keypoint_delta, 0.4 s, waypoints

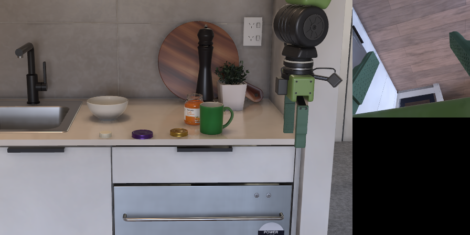R 265 362 1258, 0 100 0, 3 0 -100, 104. Base. Camera 540, 0 25 97, 100 -1 0

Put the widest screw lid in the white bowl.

B500510485
